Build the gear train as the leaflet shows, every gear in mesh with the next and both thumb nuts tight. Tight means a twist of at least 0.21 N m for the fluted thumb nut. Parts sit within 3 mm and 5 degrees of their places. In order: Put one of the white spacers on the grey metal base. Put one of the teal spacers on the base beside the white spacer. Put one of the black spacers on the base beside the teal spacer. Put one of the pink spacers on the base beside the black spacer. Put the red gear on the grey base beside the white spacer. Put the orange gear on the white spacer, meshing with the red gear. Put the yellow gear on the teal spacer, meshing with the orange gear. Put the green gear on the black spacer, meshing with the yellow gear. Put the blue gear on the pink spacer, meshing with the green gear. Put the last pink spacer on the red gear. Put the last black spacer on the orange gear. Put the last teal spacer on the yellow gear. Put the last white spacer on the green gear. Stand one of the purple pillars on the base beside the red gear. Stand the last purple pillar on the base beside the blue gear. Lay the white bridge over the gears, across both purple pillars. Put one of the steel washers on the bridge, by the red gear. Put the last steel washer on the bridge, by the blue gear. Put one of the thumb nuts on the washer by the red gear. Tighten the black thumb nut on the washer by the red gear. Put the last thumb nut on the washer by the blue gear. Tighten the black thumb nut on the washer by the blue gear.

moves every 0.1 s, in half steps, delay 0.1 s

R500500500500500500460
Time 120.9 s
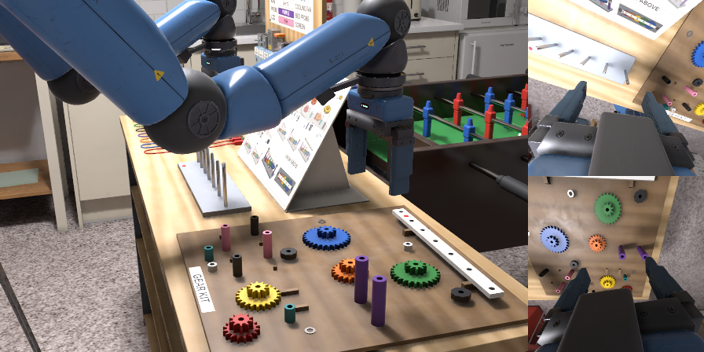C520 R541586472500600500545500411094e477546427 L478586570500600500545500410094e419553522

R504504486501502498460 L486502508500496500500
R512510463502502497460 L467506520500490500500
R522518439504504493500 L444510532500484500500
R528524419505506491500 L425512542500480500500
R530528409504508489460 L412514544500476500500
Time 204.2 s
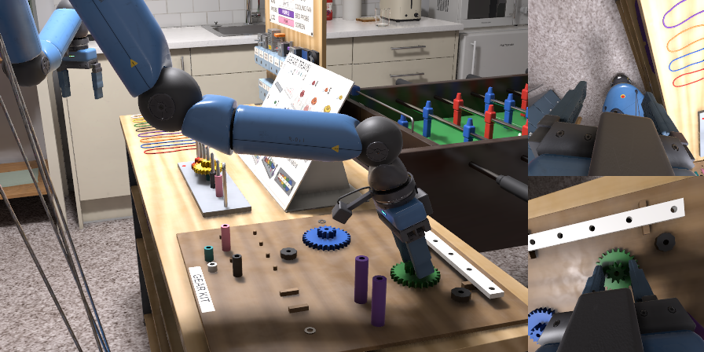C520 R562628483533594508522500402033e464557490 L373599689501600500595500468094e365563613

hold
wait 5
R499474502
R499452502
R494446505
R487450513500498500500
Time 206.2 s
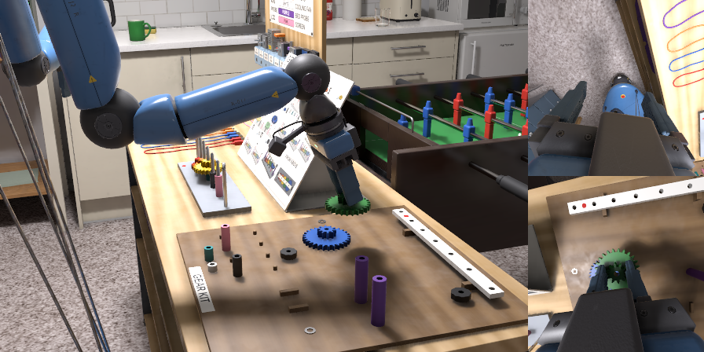C520 R535608514533594509528500404033e437566498 L372599689500600500595500468094e365563613

R435482581502494501500
R433482580502496501500
R432482581502496501500
R433482580502494501500
R433482580502494501500
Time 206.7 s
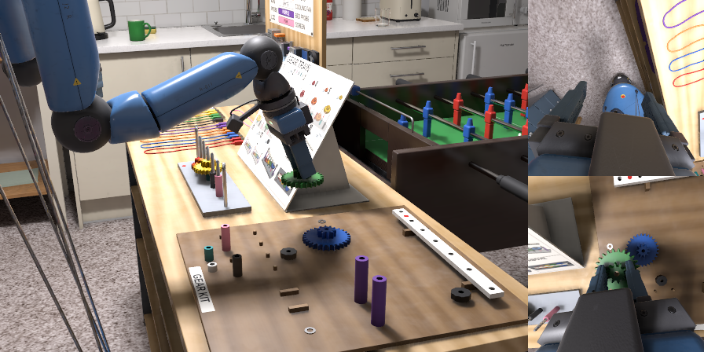C520 R514602539533594511532500405033e426567497 L372599689500600500595500468094e365563613

R433484580500496500500
R435484581500496500500
R434482583502494501500
R434486583502494501500
R432492581502496501500
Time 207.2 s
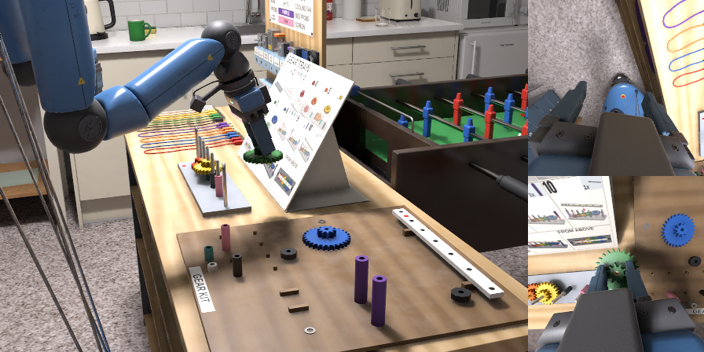C520 R498598558533594512536499407033e425567498 L373599689500600500595500468094e365563613

R432500581500496503500
R433508583502494501500
R435512581500494500500
R437514578500496500500
R449514562502496501500
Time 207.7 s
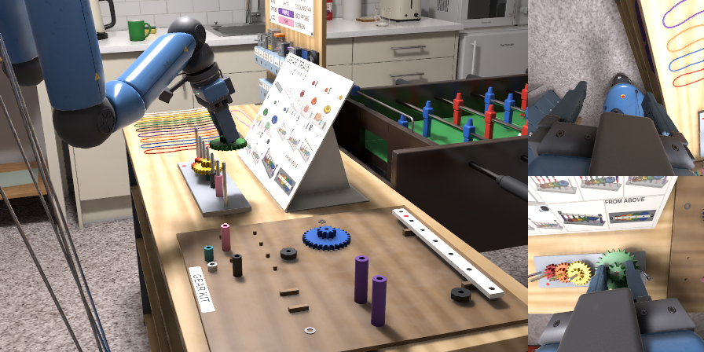C520 R477599582532594513540499408033e427567506 L373599689500600500595500468094e365563613

R465512541
R482506519
R495502506
hold
hold
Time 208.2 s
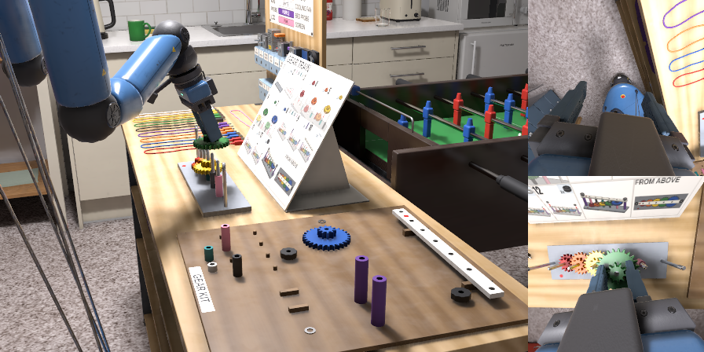C520 R471601590531594514541500409033e427566509 L372599689501600500595500468094e365563613

R502512501
R500524503
R500526500
R500524500500498500500
R500532500
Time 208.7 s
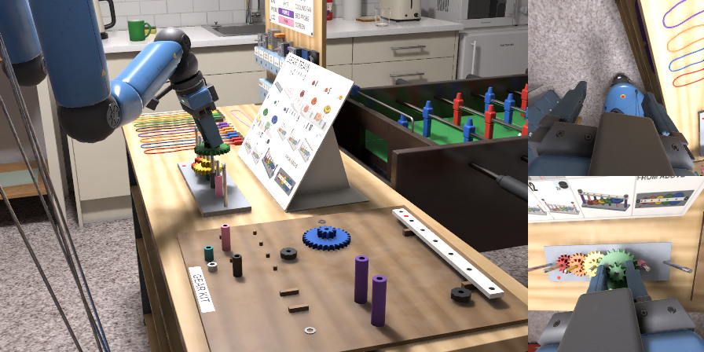C520 R471606590531594514542500409033e427566508 L372599689501600500595499468094e365563613

R501540498
R500538500
R500530500
R500524500
R500520500
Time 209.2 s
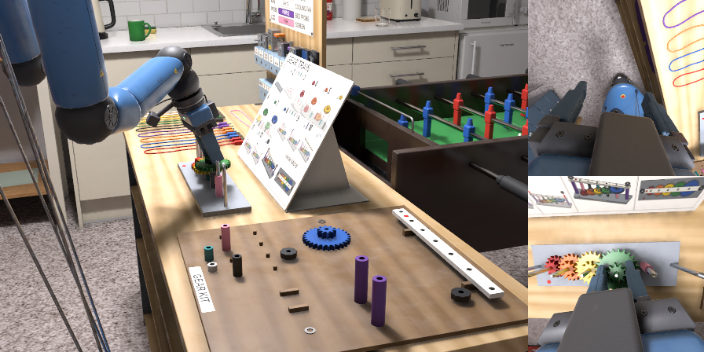C520 R471615590531594514542500409033e426566507 L372599689501600500595499468094e365563613

hold
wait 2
R501502498500500500514
R501502498500500500508
hold
hold
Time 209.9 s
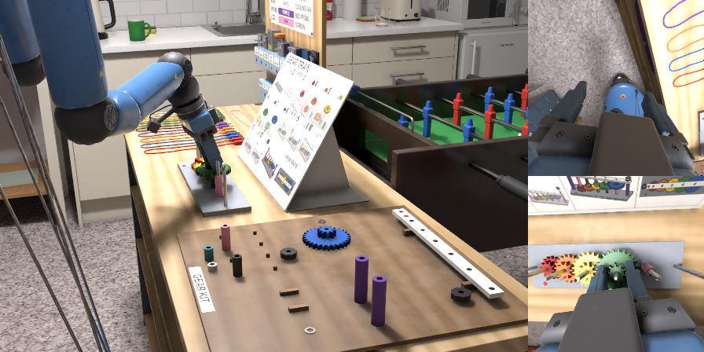C520 R471617590531594515542500409033e426567506 L372599689501600500595499468094e365563613

R500500500
hold
R500484500
R500462500
R502448497
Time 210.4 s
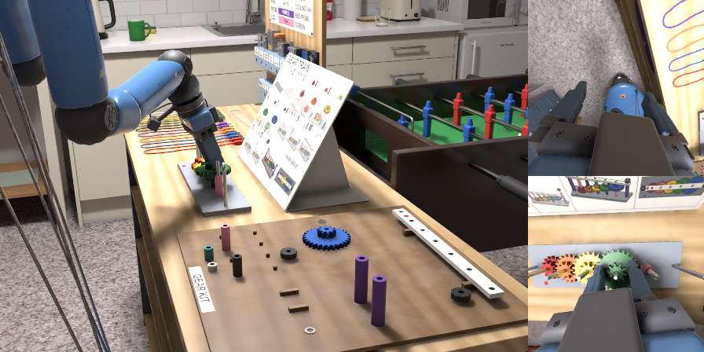C520 R471615590531594514542500409041e426567506 L373599689501600500595500468094e365563613

R508448493
R519458489500500500504
R530472480500502500500
R547486466
R566496450
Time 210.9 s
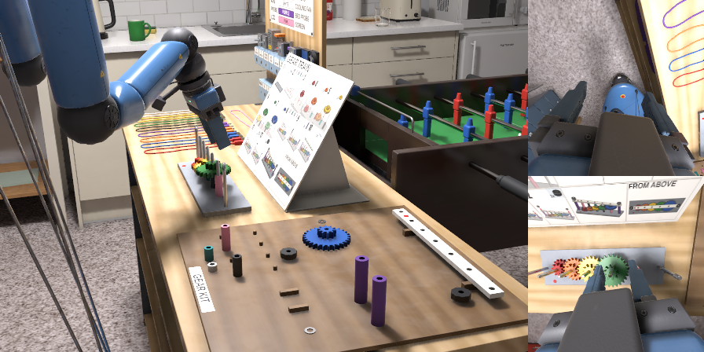C520 R476604587531594515542501409041e427566507 L372599689501600500595499468094e365563613

R578502439500502500500
R580504433
R578508429498502499500
R573512425498504499500
R570516423
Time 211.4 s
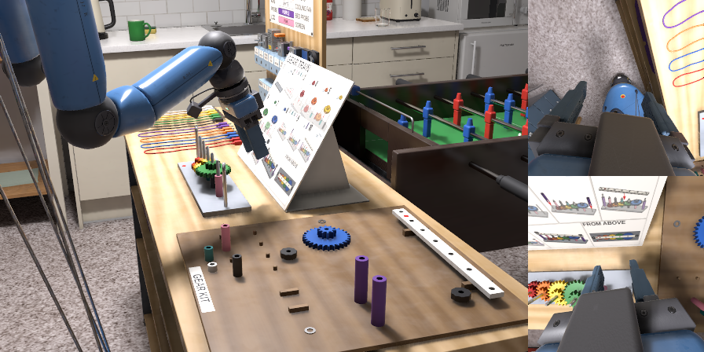C520 R499606567531594514540500408045e428567501 L373599689501600500595499468094e365563613

R567516420
R564516418498502499500
R561518415
R556518412500502500500
R553518409500504500500
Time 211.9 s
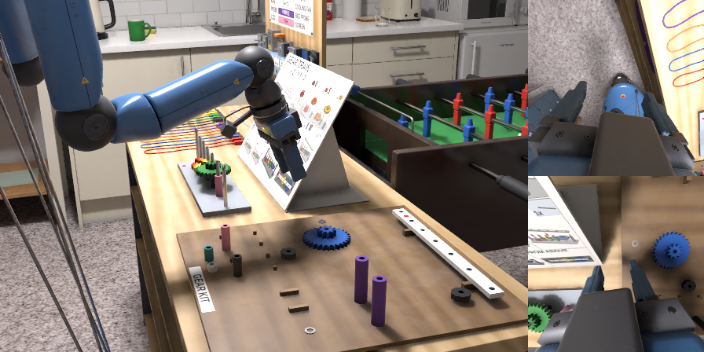C520 R515610546531594513539500408045e428567499 L373599689501600500595499468094e365563613

R548518408
R545516409
R537514420498502499500
R527510440
R515506464
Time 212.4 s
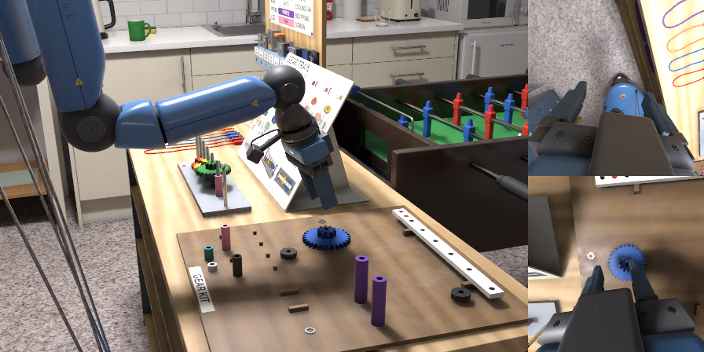C520 R527615523531594513537501407045e431567498 L373599689501600500595499468094e365563613

R504502485
R500500497
hold
hold
R500518500
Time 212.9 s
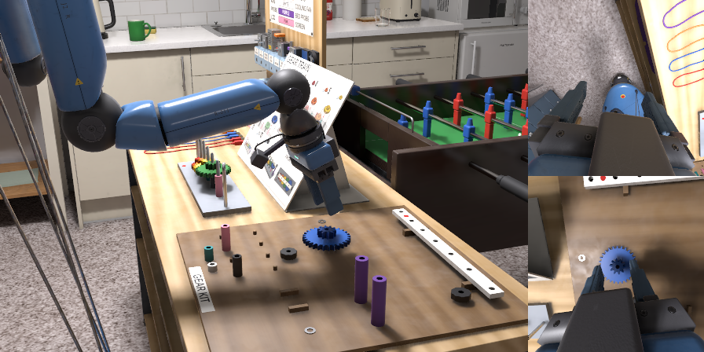C520 R528615520532594512537500407045e432567497 L372599689501600500595499468094e365563613

R499536502
R499544502
R500542500
R500534500
R498522499
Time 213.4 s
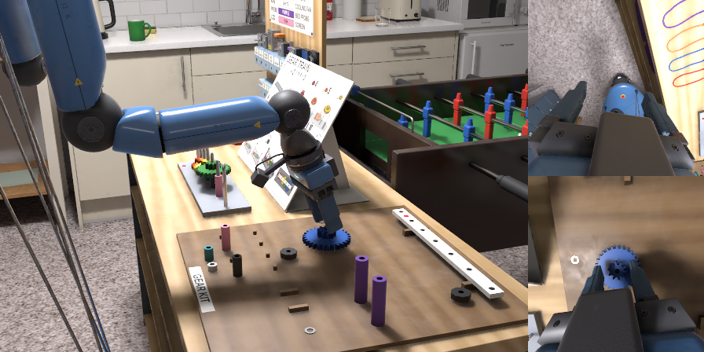C520 R528626520531594512537500407045e431567497 L373599689501600500595500468094e365563613

R498512499
R500506500
hold
hold
R500500500500500500460
R500500500500500500460
